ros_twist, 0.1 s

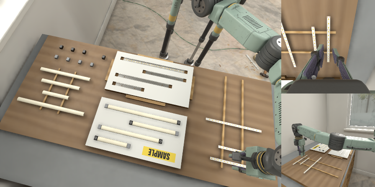R 839 253 82, 0 0 -100, 100 8 0, 27. Base. Camera 947 -102 737, -36 -9 -93, -30 95 3

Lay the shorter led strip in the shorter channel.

twist: {linear: {x: 0.005, y: 0.014, z: -0.026}, angular: {x: 0.00, y: 0.00, z: 0.00}}
gripper: {position: 0.027}
cmd_vel: {linear: {x: 0.000, y: 0.000}, angular: {z: 0.00}}
